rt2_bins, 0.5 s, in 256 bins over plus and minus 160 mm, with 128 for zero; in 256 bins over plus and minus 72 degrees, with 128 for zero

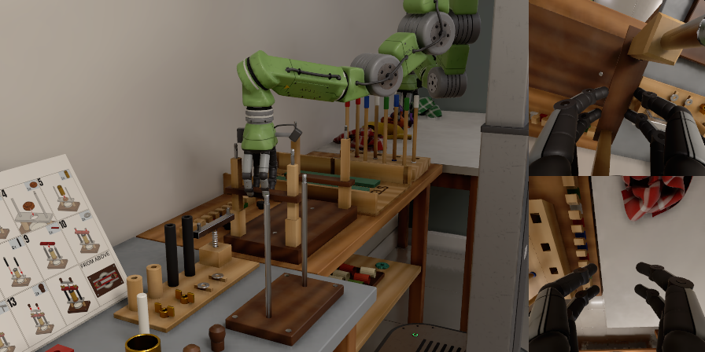R 305 -462 909, 0 0 -100, -1 -100 0, 55, tips 19 -35 147, 18 35 147, -18 35 147, -18 -35 147. L 311 567 910, 0 0 -100, -29 96 0, 33, tips 18 30 146, 18 -19 146, -18 -30 146, -18 19 146. Base. Camera -353 1713 1301, 48 -84 -26, -87 -49 -2

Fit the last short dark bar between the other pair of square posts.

0 128 128 128 128 128 128 145 128 128 128 128 128 128 128 128 128 128 128 128 128 128 98 128 128 128 219 128 128 128 128 128 128 128 128 128 128 128 128 128 128 128
